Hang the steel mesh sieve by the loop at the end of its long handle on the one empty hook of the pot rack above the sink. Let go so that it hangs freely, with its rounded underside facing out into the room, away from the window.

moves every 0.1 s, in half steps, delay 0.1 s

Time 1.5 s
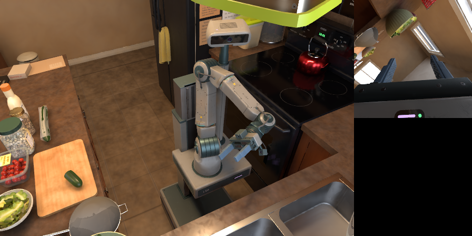C541 R527686400427507432551440439066e520657510

R394510429469522478494
R394516435469520480500
R392522441471520482494
R391530445473520484500
R389534449473518486494
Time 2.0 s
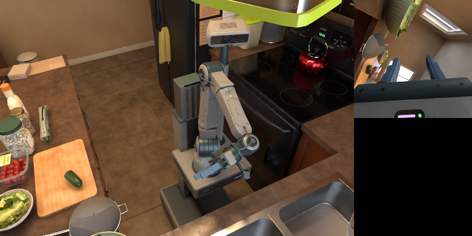C541 R503689386417505444529419449055e524653496

R388542461473518488500
R387548477473518488500
R390558493473518490500
R393564511475518490500
R398570525475520490500
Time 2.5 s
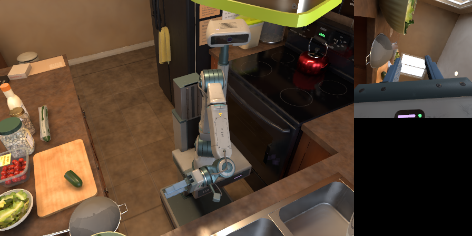C541 R472702378409503459511406469049e523651478

R401572536472520492497
R411568544472520494500
R423564551474520494500
R438552552476518494500
R451542545480516497500
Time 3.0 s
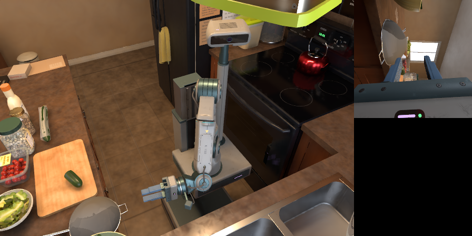C541 R449719389403501475502401490046e518653462

R466530536486512497500
R476522525490508497500
R489512515494506500500
hold
hold
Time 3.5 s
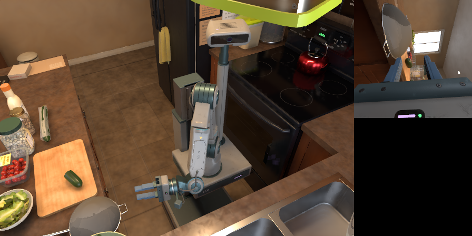C541 R442725396402500483500400500046e515654456

R498502500
R494520500
R488540501
R478558503500502498500
R466566502
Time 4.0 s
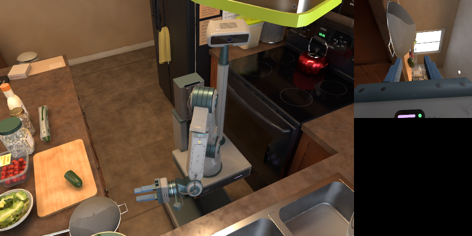C541 R441731396401500483500400500046e513655452

R450562497
R442552492e452532443
R442532492
R448516493
R460504493
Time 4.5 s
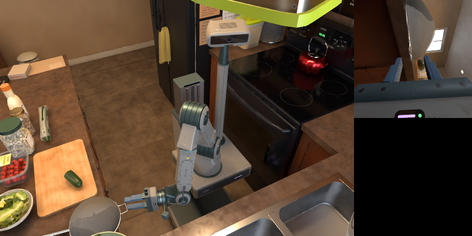C541 R428743395401500484500400500046e503662437

R472500496
R486500497502500500500
hold
hold
hold
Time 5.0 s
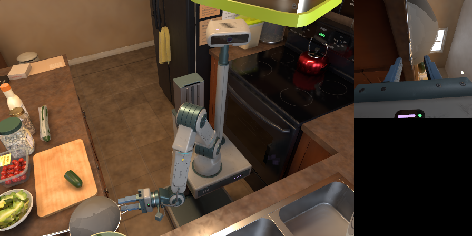C541 R423743395401500484500400499046e500663436

R500500500500500500460
R500500500500500500460
R500500500500500500465
hold
hold
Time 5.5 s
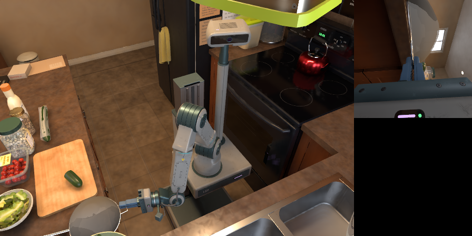C541 R423743395401501484499400499003e500663436

hold
R500494500
R500482500e498484500
R500464500e498468498
R500450500e500454500
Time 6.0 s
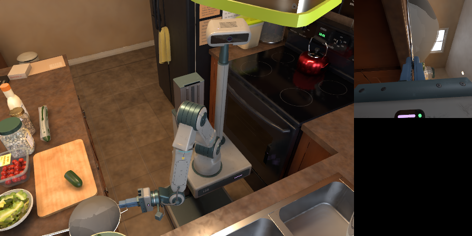C541 R423741395401501484499400499003e501662437

R500442500498500502500e504450506
R500446500e502452504
R500452500e500456500
R500458500e498460496
R500462500e497460492
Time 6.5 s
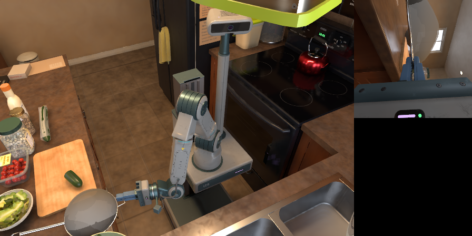C541 R423729394401501484499400500003e501650438

R500476502e493472486
hold
hold
hold
hold
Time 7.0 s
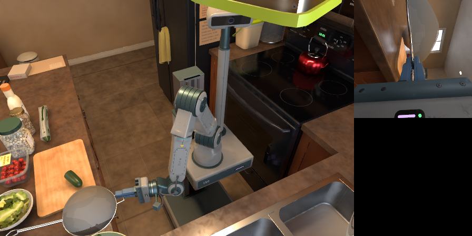C541 R423724395401501484499400500003e500644436

hold
R505476490497498508500
R511452483493496514500
R518424473491494519500
R522408467489492521500
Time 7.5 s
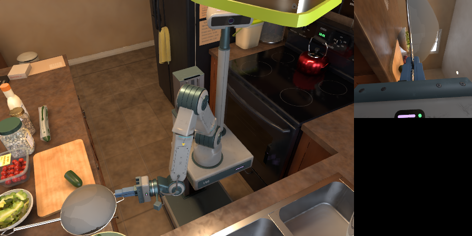C541 R424720393402497483503400502003e502643437

R531392462486488525500
R541384459484484529500
R549380463484484529500
R556382468484482527500
R562384476482480527500
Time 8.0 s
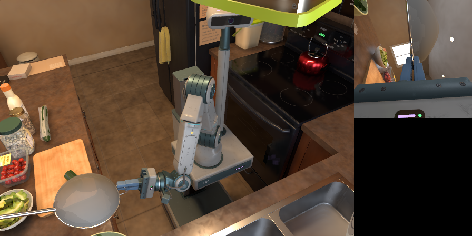C541 R434691383408471473525404516003e509638446

R567386480482480527500
R571386487480480525500
R576388495480478523500
R580390503478476523500
R580392507478476523500
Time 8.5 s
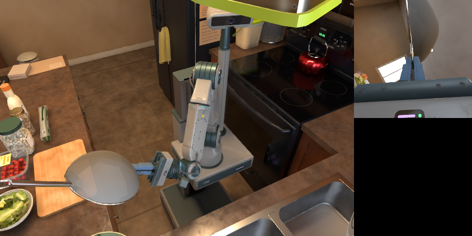C541 R452662379423449463539415536003e516634461

R581394511476476523500
R581396515477476521500
R583398519475476518500
R583398521475474518500
R585398522473472518500
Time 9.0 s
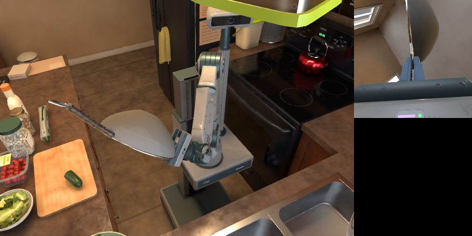C541 R472636382442429461542433561003e521632477

R583398523471470516500e517504545
R583398525469470514500e516504537
R580402527469470514500
R578404533469468512500
R572410537469468510500
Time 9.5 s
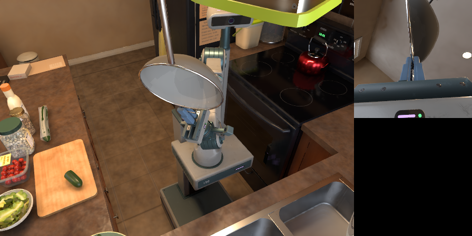C541 R493610388462413469530457585003e525633488

R562418540469470508500
R552430537472472506500
R538444531478476505500
R530456526482482503500
R521470519488488501500
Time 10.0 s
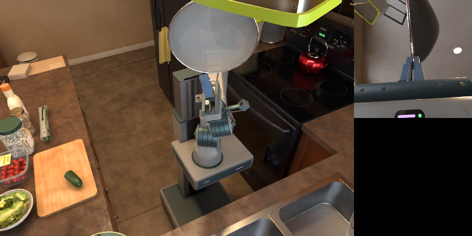C541 R506593396473405482511478597003e525634494

R513480511492492501500
R506490506
R502496502500498500500
hold
R500500500500500498500
